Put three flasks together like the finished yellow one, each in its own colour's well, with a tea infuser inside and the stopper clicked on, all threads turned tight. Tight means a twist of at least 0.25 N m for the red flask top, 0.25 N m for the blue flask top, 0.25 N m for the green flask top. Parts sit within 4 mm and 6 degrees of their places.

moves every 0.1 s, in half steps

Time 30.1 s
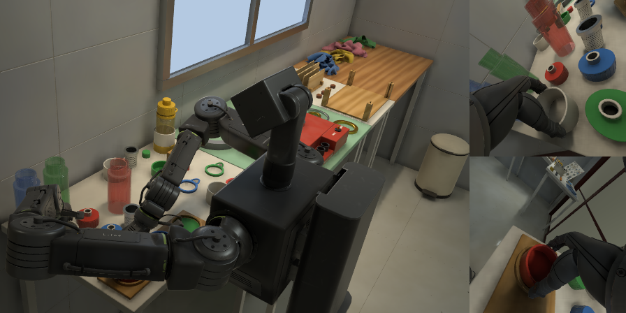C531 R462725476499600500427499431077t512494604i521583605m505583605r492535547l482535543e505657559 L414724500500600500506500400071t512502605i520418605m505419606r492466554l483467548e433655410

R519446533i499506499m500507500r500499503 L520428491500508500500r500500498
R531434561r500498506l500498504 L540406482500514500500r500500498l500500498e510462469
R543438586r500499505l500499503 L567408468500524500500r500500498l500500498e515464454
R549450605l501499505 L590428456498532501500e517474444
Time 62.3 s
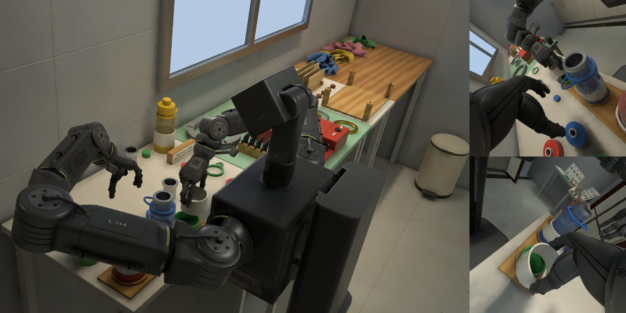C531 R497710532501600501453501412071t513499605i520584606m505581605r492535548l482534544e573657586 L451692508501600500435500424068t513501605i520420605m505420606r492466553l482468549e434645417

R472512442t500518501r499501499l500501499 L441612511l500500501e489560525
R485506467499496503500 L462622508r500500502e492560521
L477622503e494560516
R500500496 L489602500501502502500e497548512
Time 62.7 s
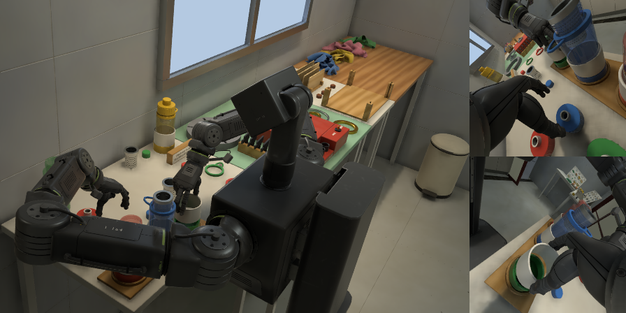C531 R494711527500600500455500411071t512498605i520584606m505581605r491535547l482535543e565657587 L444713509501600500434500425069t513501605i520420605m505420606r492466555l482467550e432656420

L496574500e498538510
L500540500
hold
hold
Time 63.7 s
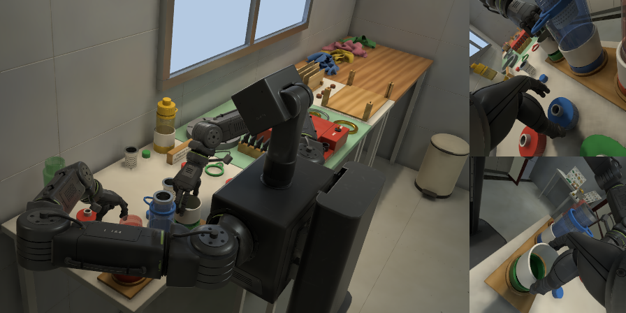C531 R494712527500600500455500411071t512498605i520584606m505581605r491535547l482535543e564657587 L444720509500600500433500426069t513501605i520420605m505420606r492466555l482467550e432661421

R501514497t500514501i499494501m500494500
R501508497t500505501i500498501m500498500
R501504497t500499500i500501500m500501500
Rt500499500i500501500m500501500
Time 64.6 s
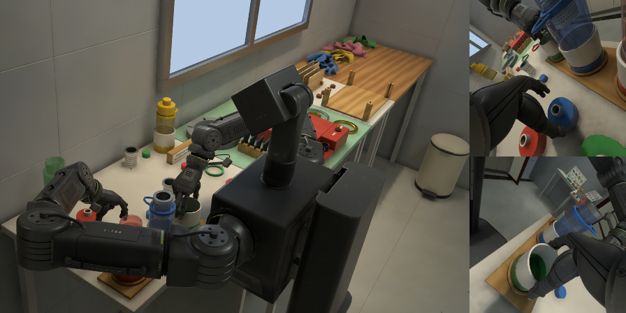C531 R494714527500600500455500411080t512491604i520588605m505588606r491535549l481534543e564658587 L444720509500600500433500426069t513501605i520420605m505420606r492466555l482467550e432661421

Rr500499505
hold
R502496499r500500504l501500501
R502480499t500501500r500500502l501500501
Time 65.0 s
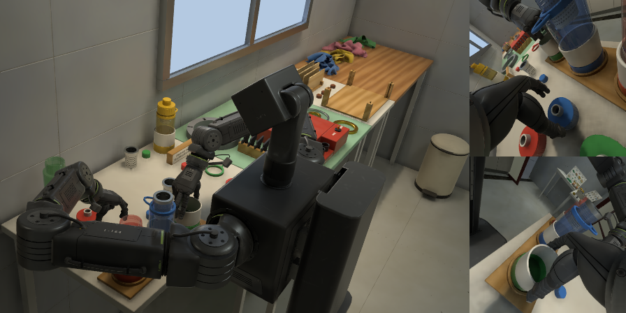C531 R494714527500600500455500411080t513489603i520586605m505589605r491534554l482533547e564658587 L444720509500600500433500426069t513501605i520420605m505420606r492466555l482467550e432661421

R499458498501502497500r500500502l501500501
R496424495497506493500l500500501
R491400495494512487500l500500501
R486396493489518481500l500500501
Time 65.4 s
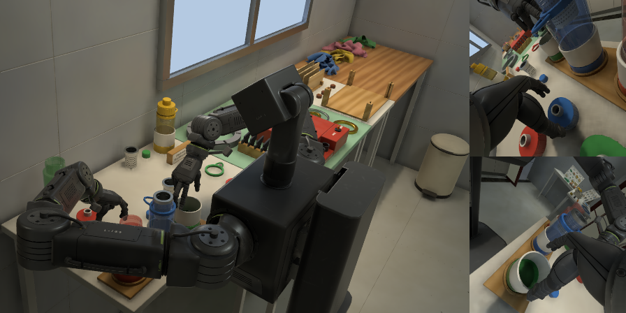C531 R493703527503600499452501412080t513490603i520586605m505589605r491534555l482533548e564655587 L444720509500600500433500426069t513501605i520420605m505420606r492466555l482467550e432661421

R482408493484522474500t500502501i500501500m500498500l500500501
R479428492481524471500l500500502
R480446494478526470500m500498500e471476493
R480460494476526471500
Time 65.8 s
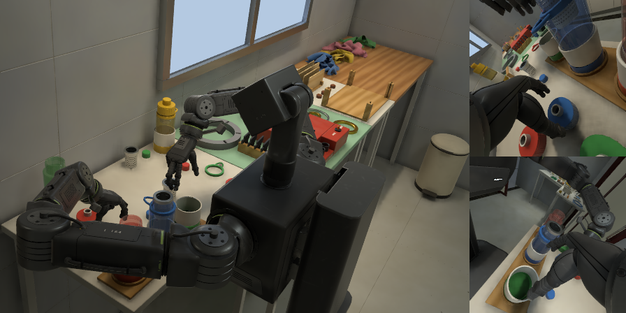C531 R490689525518597487440501420080t513492604i520586605m505587605r491534556l482533550e559650586 L444720509500600500433500426069t513501605i520420605m505420606r492466555l482467550e432661421

R480470494475526474500 L502504499
R480478494475528474500 L501522497
R480486494473528475500 L501542497
R481490496473528475500 L501550497e501518506
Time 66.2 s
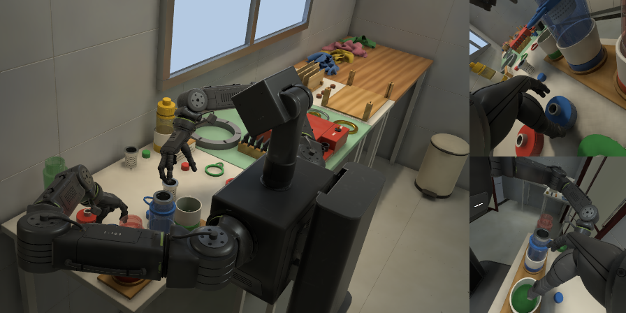C531 R487685524531590469428500431080t513492604i520586605m505587605r491534556l482533550e556649585 L444723509501600500433500426069t513501605i520420605m505420606r492466555l482467550e432663422

R482494495472526477500 L501544497t500497500i500503500m500503500e500516511
R482498495472526477500 L502528499t500492500i500508500m500508500e501508506
R484500494471526480500 L502514499t500489500i500511500m500511500e501510502
R482502495470528481500 Lt500490500i500510500m500510500
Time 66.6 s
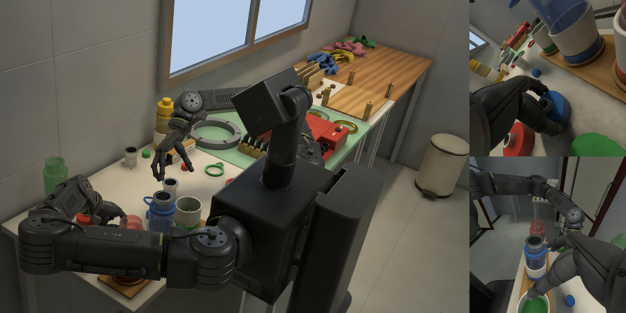C531 R483684522536578449418501443080t513492604i520586605m505587605r491534556l482533550e555652586 L444729509500600500433500426057t513496605i520426605m505426606r492466555l482467550e432665423

R484504494469528483500 Lt500496500i499500500m500500499
R482510495469528483500 L501500497t500488500i499502500m500502499r500500498l500499498
R484512494467526484500 L501496497t501481499i499506500m500505498l501500498
R484518494468526486500 L501480497m500507499r500500497l501500498
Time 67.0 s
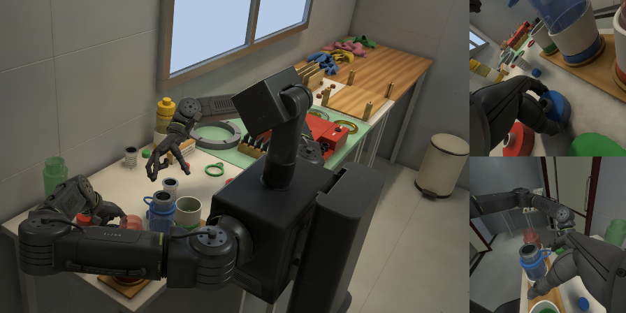C531 R480685521534562429410500457080t513492604i520586605m505587605r491534556l482533550e557656586 L444730509500600500433500426056t512495605i520426605m505426605r492466554l482467548e432665423

R484524494466526487500e511548504 L504456498500498500500t501482499i499511500m500511499l501500498
R486534493466528489500e513562501 L505418498501494502500r499500498l500500498
R486546493467528490500e513570499 L510388498500488500500r499500498l500500498
R488566492468526492500e515580495 L515370495500482500500t501481498r500500498l500500498
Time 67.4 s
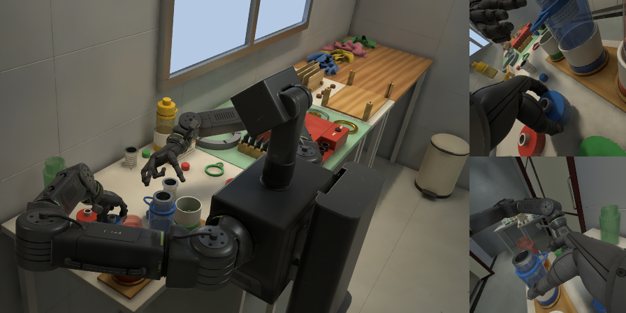C531 R477690520525544414404500472080t513492604i520586605m505587605r491534556l482533550e559665587 L444718509500600500435500424055t513495605i520427606m505427605r492466551l482467546e432659420

R490582493473522494500e513588490 L523368492500474500500
R494578496481514496500e508578488 L529374491500466500500m500509498r500499498l500499498
R498562496e503560488 L534386492500458500500
R501536497 L535402491499456498500
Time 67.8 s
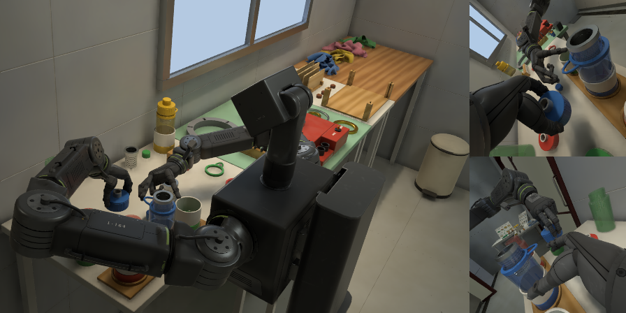C531 R475702519517531407402500482080t513492604i520586605m505587605r491534556l482533550e561679585 L448696508499600500451500413055t513495605i520427606m505427605r492466549l482466544e434645415

L537418490499454498500m500509499r500499499l500499499
L537432490499454498500
L537442490500454500500
L537450490500454500500e531434486
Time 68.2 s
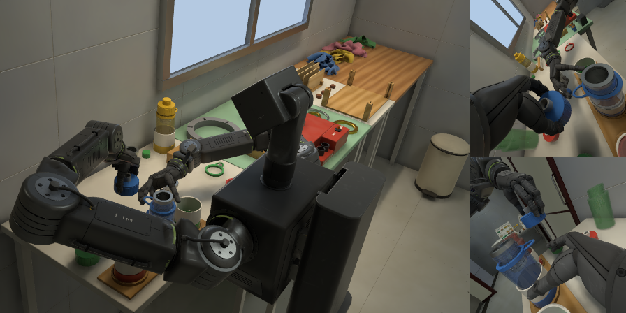C531 R475704519517531406402500482080t513492604i520586605m505587605r491534556l482533550e561681585 L455683506500600500477500403055t513495605i520427606m505427605r492465548l482465543e438633411

L537456490502454499500r499499499e535432491
L537460490502452499500e537434495
L537464490500452500500
L537468490500452500500
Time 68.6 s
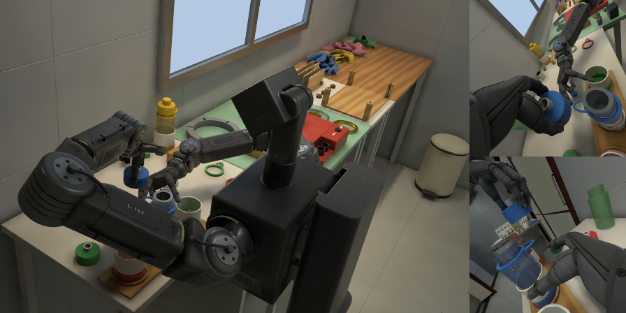C531 R475704519517531406402500482080t513492604i520586605m505587605r491534556l482533550e561681585 L461676505500600500506500400055t513495605i520427606m505427605r491464547l482465543e445621409

L537470490499454498500
L537474490500454500500
L537476490500454500500
L537480490500452500500e548442520
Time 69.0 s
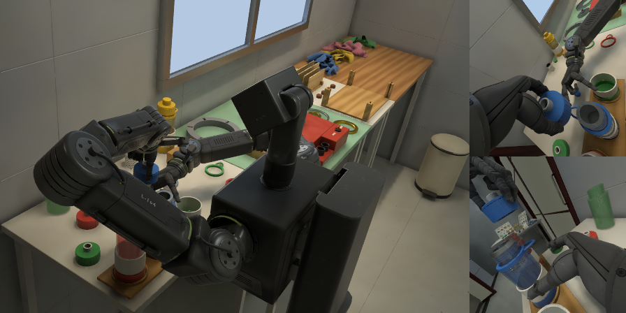C531 R475704519517531406402500482080t513492604i520586605m505587605r491534556l482533550e561681585 L467671503500600500533500406055t513495605i520427606m505427605r491464547l482465543e451611411

L537484490500452500500e552444523
L537490490500452500500e552448529
L537500490500454500500e550454535
R499498498 L537520490500456500500
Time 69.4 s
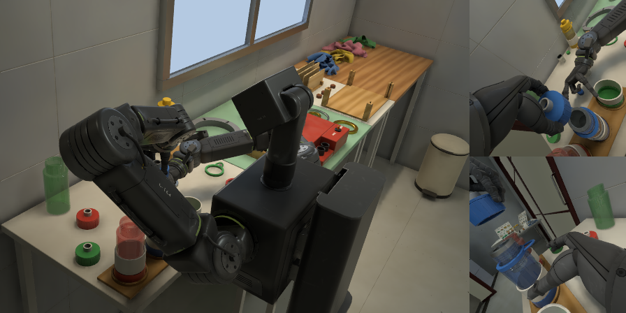C531 R475704519517531406402500482080t513492604i520586605m505587605r491534556l482533550e561681585 L474669502500600500559500419055t513495605i520427606m505427605r491464547l482465543e461602416

L534538492500458500500
L524548494500470500500
L513546494502482499500
L506532495
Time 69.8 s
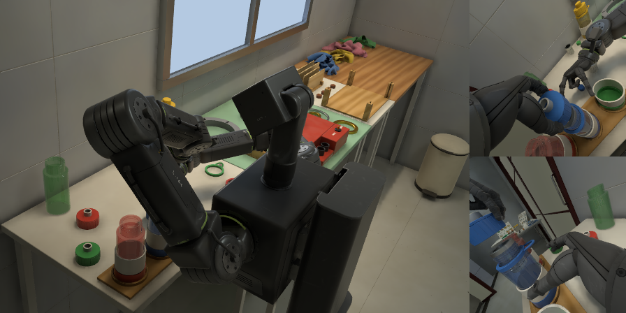C531 R475704519517531406402500482080t513492604i520586605m505587605r491534556l482533550e561681585 L478677501500600500574500432055t513495605i520427606m505427605r491464547l482465543e466598424

hold
L501504497500500500500
hold
L501498497
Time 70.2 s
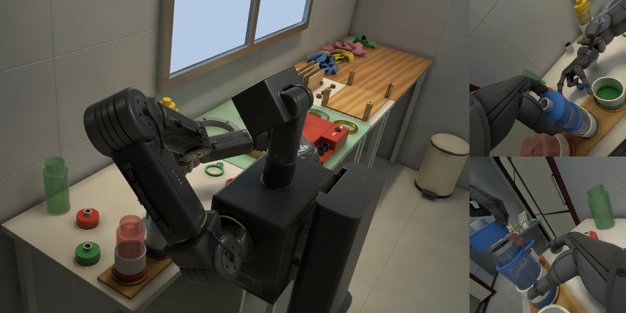C531 R475704519517531406402500482080t513492604i520586605m505587605r491534556l482533550e561681585 L478679501500600500574500433055t513495605i520427606m505427605r491464547l482465543e466598426

R501500493 L501500497t502476497i500512499m500511498
R507500475 L500508496t502470495i499515499m499514498
R511500456e500518496 L500520496t502469494i499516498m499515497
R515500434e496518495 L502534495t502468494i499517498m500516497
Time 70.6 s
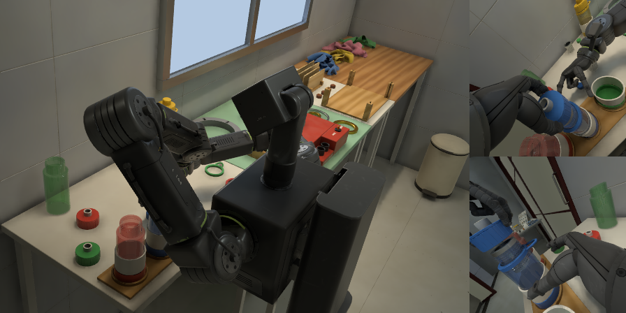C531 R476705515517531406402500482080t513492604i520586605m505587605r491534556l482533550e561681584 L478680501500600500574500433055t513494605i520427605m505427605r491464547l482465543e466598426

R514498424e488512497 L503540497i499517498
R513498431 L501532497
R510498449t500505500i500498500m500497500 L499520498
R505498472t500510500i500492500m500492500
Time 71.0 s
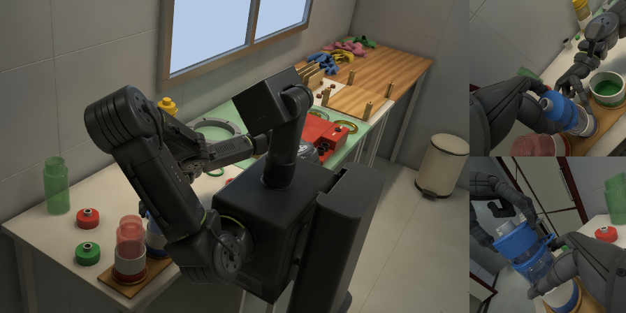C531 R478705504517531406402500482080t513493604i520586605m505586605r491534556l482533550e559683584 L478686501500600500574500433054t513494605i521427605m505427605r491464547l482465543e465599430

R502500486t499513500i500489500m500488500 L501504497
Rt499512500i500489500m500488500
Rt500501500i500501500m500495500
R503498497t500509501i500497501m500498500l501500499 L501500497
Rt501522499i499491500m500492499r500500497l501500498 L501500497500506500500e500500496
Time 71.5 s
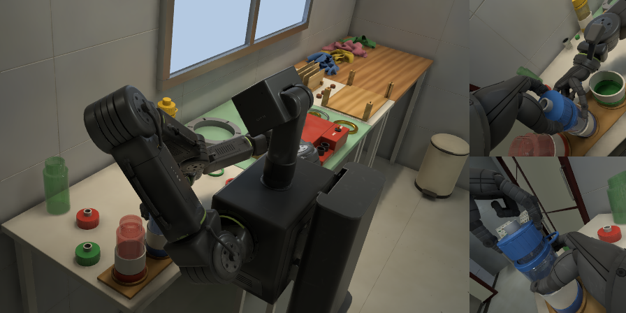C531 R478705503517531406402500482064t513501604i520578606m505577606r491534556l482533550e558683584 L478687501500600500574500433054t512494605i521427605m505427605r491464547l482465543e465600431

R502498495t501533496i499484500m500486498 L501500497500532500500e482510475
Rt502533495i499484500m500484498l501500498 L501500497500562500500
R500500496i499484500r500500498l501500498 L500502496500596500500e437546427
Rr500500498 L498502496500618500500
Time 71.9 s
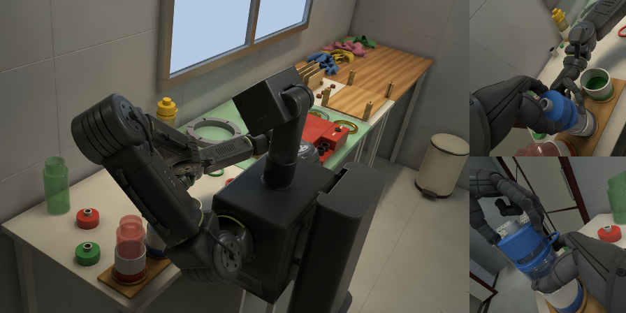C531 R478704503517531406402500482061t513504605i520577605m505577605r491534553l483533548e558683584 L479687501500600499550499414054t512494605i520427605m505428605r491464547l482465543e459603424

Rr500500498l500500498 L500502496500626500500
Rr500500498l500500498 L502502499502624499500e411608448
L500502500502624499500e398646468
Rr500500498l500500498 L499502498501626497500t504468494
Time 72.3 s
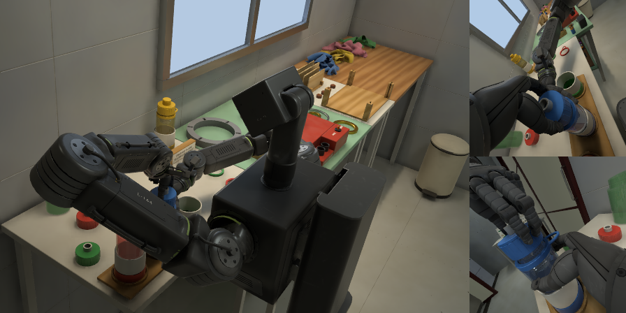C531 R478704502517531407402500482061t513504605i520577605m505577605r492534550l482533545e558683584 L478687501499600499478499403054t512494605i520427605m505428605r491464547l482465543e445619413

L498502496499632498500
L503502497498634496500
Rr500501498l500501499 L504502498498626496500e472580574
L504502498498610496500t500471495i498516499m500514498e488546576
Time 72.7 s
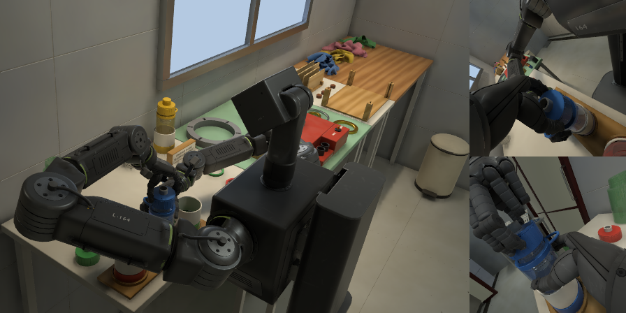C531 R478705502517531406402500482061t513504605i520578605m505577605r492534549l482533544e558683584 L478687501499600500416499446054t515494605i520427605m505428605r491464547l482465543e435641420

L503502497499578498500t500487499i499507500m500506499
Lt500501500i501500500m500500501
L503502497500516500500i501499500m500499500
L503500497498502501500t500501500i500499500m500499500
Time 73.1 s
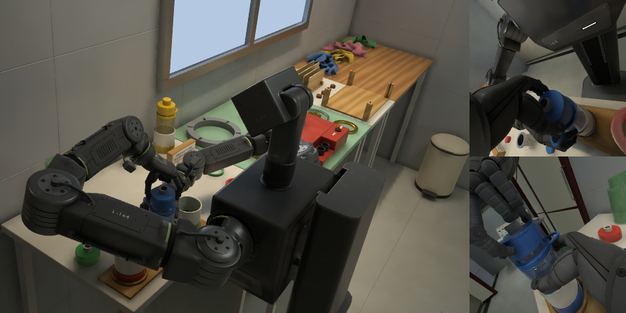C531 R478705502517531406402500482061t513504605i520578605m505577605r492535548l482534543e558683584 L478687501500600501403500477058t515496605i521425605m505426606r491464547l482465543e434643427

L503500497498472501500t500501500i500498500m500498500
L501500497498434501500t500503500i500496500m500496500e505470452
L501498497500398500500t499506500i500495500m500494500r500502502l500500502
L501498497500376500500t499504500i499498500m500497500r501502503l500501503e528420424
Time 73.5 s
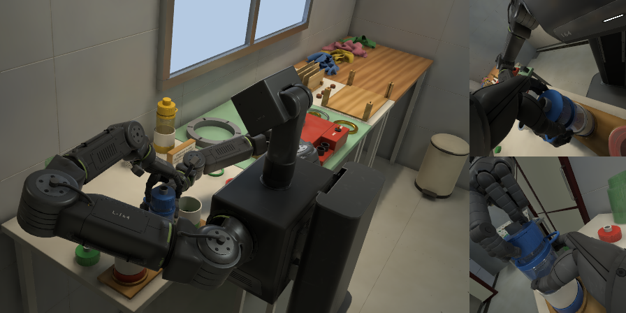C531 R478705502517531406402500482061t513504605i520578605m505577605r492535548l482534543e558683584 L478688501499600499415499448066t514500605i521421605m505422606r491464548l482465543e435639421

L503496497502372499500t499501500r500501505l501502505
L504496498502374499500t499499500
L504496498504380500500r500500502l500500503e587358494
L504498498503384501500r500500502l500500501e580382517
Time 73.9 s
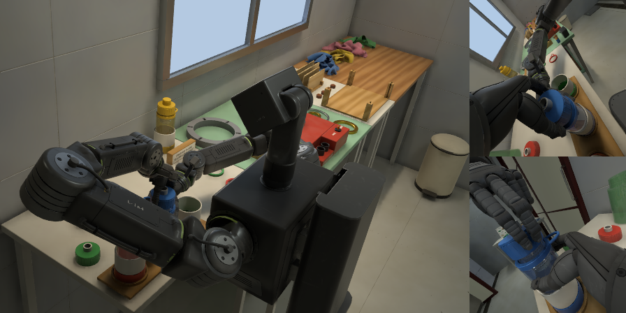C531 R478705502517531407402500482061t513504605i520578605m505577605r492535548l482534543e558683584 L478687501500600499474499403068t513501605i520421605m505421606r491466552l482467548e445619413

L504498498502384499500l500500502
L502498499502378499500r500500502
L501496502503370501500
L501496502503372501500r500500501
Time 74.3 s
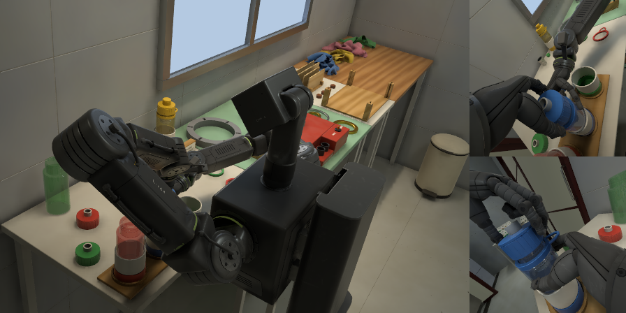C531 R478705502517531407402500482061t513504605i520577605m505577605r492535548l482534543e558683584 L478687500501600499545499411068t513501605i520421605m505421606r491466555l482467550e456606422

L502498499502384504500t500497500i500504500m500502500e572454597
L502498499501422502500t500492500i500510500m500508500
Lt500488500i500512500m500512500
Li500506500
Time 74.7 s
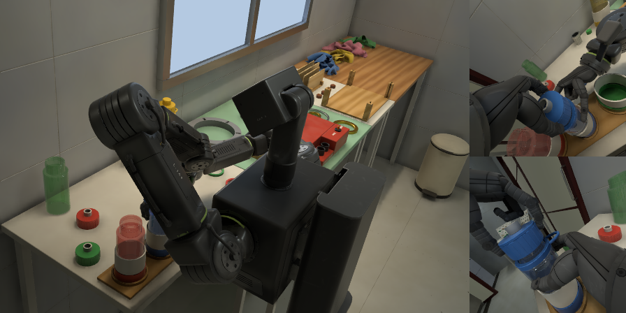C531 R478705503517531406402500482061t513504605i520578605m505577605r492535548l482534543e558683584 L478687501500600500584500446057t512497604i520427605m505427606r491466555l482467550e466600434

L500500496t501490500m500502499l500500499
Lt502478498i499510499m500507498r500500498l501500498
Lt504468495i499515499m500512497
Li498516499r500500498l501500498
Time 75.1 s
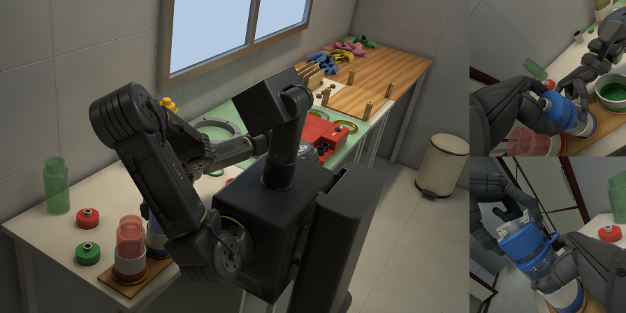C531 R478705502517531407402500482061t513504605i520578605m505577605r492535548l482534543e558683584 L478687501500600500584500446055t512495604i520427605m505427605r491466554l482467549e466600435

Lt504468494i498519498m500515497r500500498l501500498
Lr500500498
L501498497500508500500r500500498l500500498
L501500497500540500500
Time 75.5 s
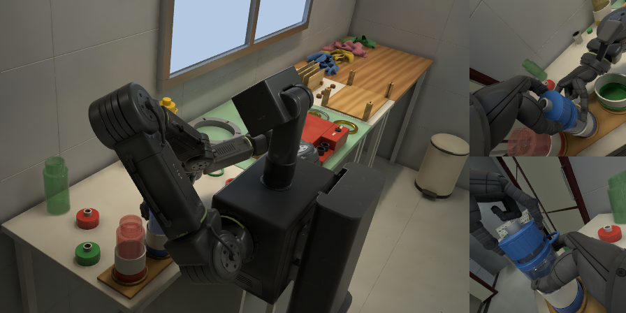C531 R478705503517531406402500482061t513504605i520577605m505577605r492535548l482534543e558683584 L478687501500600500583500444054t513494605i520427605m505427605r492466551l482467546e466600435

L501500497500576500500r500500498l500500498e448528438
L498500496500608500500
L500500496500624500500e430558406
L500502496500628500500t502468494r500499498l500499499
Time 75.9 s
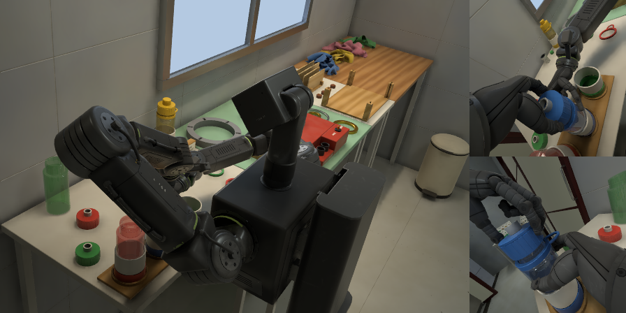C531 R478705502517531406402500482061t513504605i520577605m505577605r492535548l482534543e558683584 L478687501500600499533499406054t514494605i520427605m505428605r492466549l482467545e455606422

L501500497502624499500
L500500500502622499500e416618459
L500500500502622499500e408648484
L499502498500626500500
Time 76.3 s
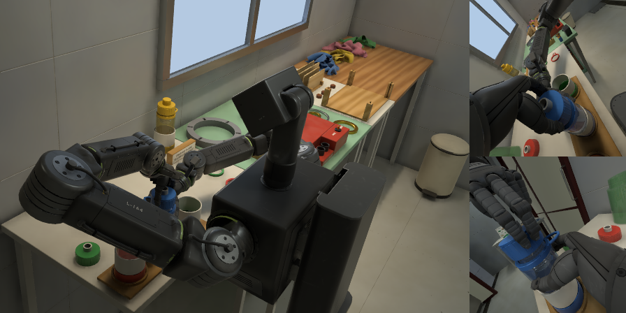C531 R478705502517531406402500482061t513504605i520577605m505577605r492535548l482534543e558683584 L478687501500600499461499408054t514494605i520427605m505428605r492465548l482466544e442624413

L500502496500632500500t501468494r500499499l500499499
L503500497501632497500
L504500498501626497500e482562578
L504500498499600498500t500484499i499510500m500508499
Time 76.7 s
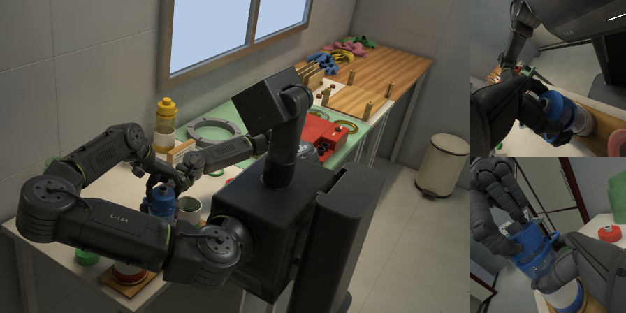C531 R478705502517531406402500482061t514504605i520578605m505577605r492535548l482534543e558683584 L478688501500600500408500460055t514494605i520427605m505428605r492464547l482465543e434643422

L504500498500562500500t501500500i500500501m500501500r500501500l500501501
Lt500501500i500499500m500499500
Lt500501500i500499500m500498500
L501500497498478501500t500501500i500498500m500498500
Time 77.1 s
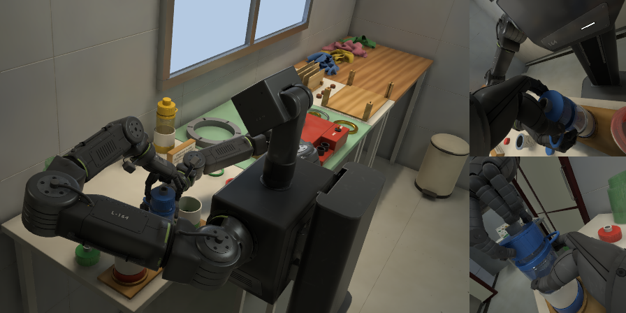C531 R478705502517531406402500482061t513504605i520578605m505577605r492535548l482534543e558683584 L478688501500600500403500478059t514497605i520425605m504425605r492465547l481466544e434645427

L501500497498440501500t500502500i500498500m500497500e504474455
L501500497501404502500t499506500i500494500m500494500r500500502l500500501
Rt500532495i499483500r500501499l500501500 L501498497501380502500t499504500i500497500m501496500r500501505l500500503e522426422
L501496497503374501500t499502500r500501504
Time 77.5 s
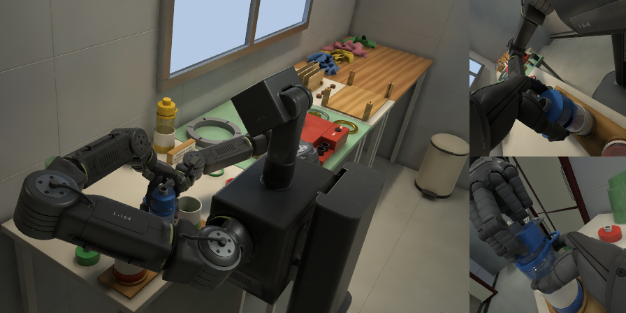C531 R478705502517531407402500482061t513504605i520577606m505577605r492535547l482534543e558683584 L478688501499600499430499428069t513502605i520420606m505421605r492466551l481466546e436638418

L504496498502376499500t499499500l501502503e558376459
L504496498504382498500r500500504l501501503e582356488
L504496498502388499500r500500502l500500501e586368512
L503496497502390499500r500500502l500500502
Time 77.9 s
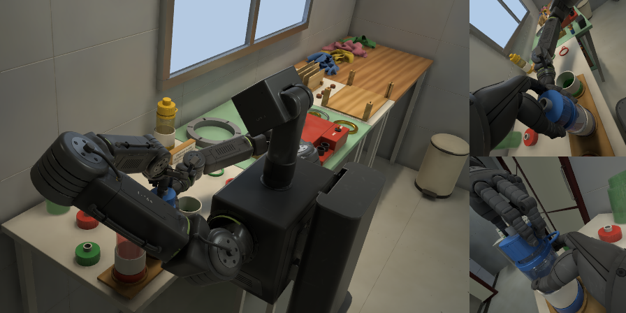C531 R478705502517531407402500482061t513504605i520577606m505577605r492535547l482535543e558683584 L478688501500600499494499400068t513501605i520421606m505421605r492466554l482467548e448615414

L502498499500384500500r500500501
L500498500503374501500
L501498502503372501500
L501498502503376503500m500501500
